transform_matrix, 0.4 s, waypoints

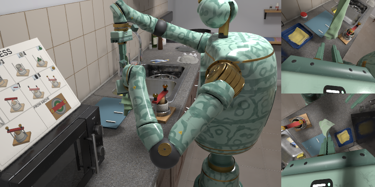R 467 -40 395, -4 9 -100, 29 95 7, 2. L 411 111 284, 32 -72 -62, -91 -41 1, 24. Base. Camera 128 1126 726, 20 -90 -39, -98 -21 -4
right matrix: -0.956 0.293 -0.036 0.467 0.289 0.953 0.088 -0.040 0.060 0.074 -0.995 0.395; gripper: 0.002
left matrix: 0.266 -0.911 0.316 0.411 -0.564 -0.412 -0.716 0.111 0.782 0.012 -0.623 0.284; gripper: 0.024
base: 0.000 0.000 0.000

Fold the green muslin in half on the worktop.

right matrix: -0.999 0.036 -0.040 0.470 0.032 0.995 0.095 -0.040 0.043 0.093 -0.995 0.395; gripper: 0.000
left matrix: 0.180 -0.940 0.290 0.400 -0.471 -0.341 -0.813 0.087 0.864 0.009 -0.504 0.262
